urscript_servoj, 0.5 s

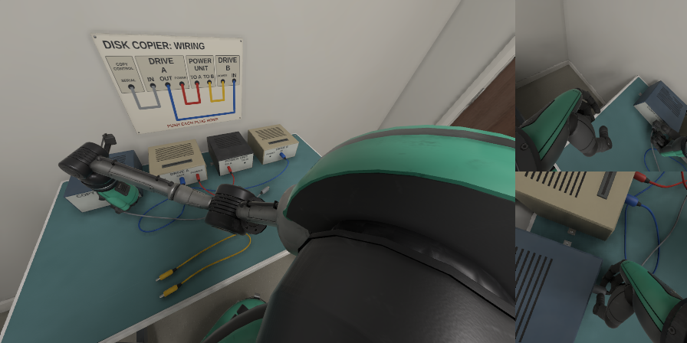R joints 50 0 -32 67 17 -98 159, 617 -41 34, 52 44 -73, -41 -63 -67, 3, tips 17 34 106, 19 59 108, 6 45 63, -10 42 56, -22 42 51. L joints 47 70 -41 118 67 -60 102, 521 203 181, 16 -75 -64, -74 -52 43, 15, tips 17 -25 106, 17 -68 108, 6 -43 74, -10 -40 66, -21 -39 59. Torso joints 259. Base. Head -50 40. Camera 102 -65 513, 42 -58 -70, -76 -65 8
servoj([0.8788, 0.0033, -0.5619, 1.1743, 0.2886, -1.7020, 2.7818]) # right
rq_move(247) # right
set_thumb([0.017, 0.034, 0.106]) # right
set_index([0.019, 0.059, 0.108]) # right
set_middle([0.006, 0.045, 0.063]) # right
set_ring([-0.010, 0.042, 0.056]) # right
set_little([-0.022, 0.042, 0.051]) # right
servoj([0.8199, 1.2204, -0.7151, 2.0573, 1.1754, -1.0442, 1.7781]) # left
rq_move(215) # left
set_thumb([0.017, -0.025, 0.106]) # left
set_index([0.017, -0.068, 0.108]) # left
set_middle([0.006, -0.043, 0.074]) # left
set_ring([-0.010, -0.040, 0.066]) # left
set_little([-0.021, -0.039, 0.059]) # left
set_torso([0.259])
set_base([0.000, 0.000, 0.0000])
set_head([-0.8661, 0.7038])

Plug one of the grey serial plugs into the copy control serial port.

servoj([0.8764, 0.0030, -0.5624, 1.1769, 0.2888, -1.7034, 2.7842]) # right
rq_move(210) # right
set_thumb([0.017, 0.025, 0.106]) # right
set_index([0.017, 0.069, 0.107]) # right
set_middle([0.006, 0.043, 0.074]) # right
set_ring([-0.010, 0.041, 0.065]) # right
set_little([-0.021, 0.039, 0.058]) # right
rq_move(214) # left
set_thumb([0.017, -0.024, 0.106]) # left
set_little([-0.021, -0.040, 0.059]) # left
set_head([-0.8647, 0.7039])
